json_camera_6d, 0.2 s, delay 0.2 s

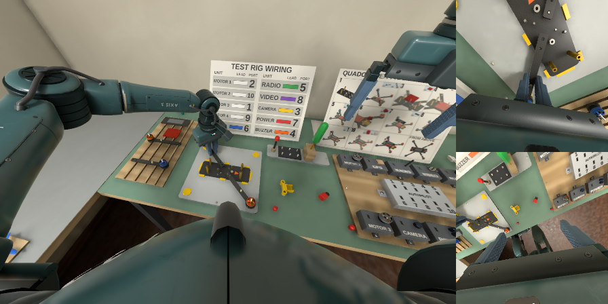R 285 -56 269, 1 67 74, 90 31 -29, 110. L -61 -4 596, 0 66 75, -84 41 -36, 13. Base. Head 0 48. Camera 478, 0 -67 -74
{"right": {"position": [0.285, -0.056, 0.269], "rotation": [0.427, -0.674, 0.602, 0.904, 0.312, -0.291], "gripper": 0.110}, "left": {"position": [-0.061, -0.004, 0.596], "rotation": [0.546, 0.626, -0.557, -0.838, 0.410, -0.361], "gripper": 0.013}, "base": [0.000, 0.000, 0.000], "head": [0.001, 0.837]}

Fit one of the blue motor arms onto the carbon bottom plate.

{"right": {"position": [0.285, -0.055, 0.269], "rotation": [0.427, -0.674, 0.602, 0.904, 0.312, -0.291], "gripper": 0.110}, "left": {"position": [-0.061, 0.003, 0.603], "rotation": [0.546, 0.626, -0.556, -0.838, 0.410, -0.361], "gripper": 0.000}, "base": [0.000, 0.000, 0.000], "head": [0.001, 0.836]}
